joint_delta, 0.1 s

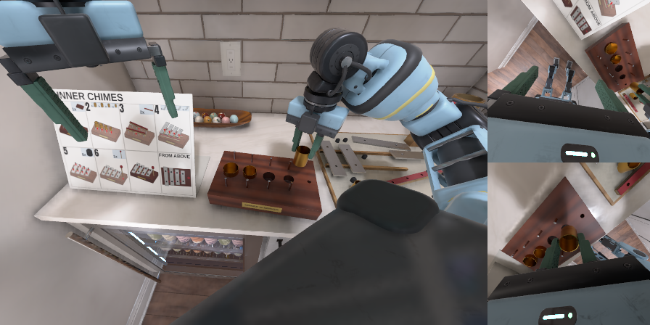R joints 98 70 -50 127 -78 114 -53, 363 -338 166, 0 0 -100, -93 -36 1, 34. L joints 147 9 -88 80 122 -102 75, 433 -6 318, 0 0 -100, 0 -100 0, 110. Torso joints 439. Base. Camera 166 -42 440, 61 -36 -71, -51 -86 0

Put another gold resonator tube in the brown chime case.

R591427383467486470559496 L498500499501500502501500
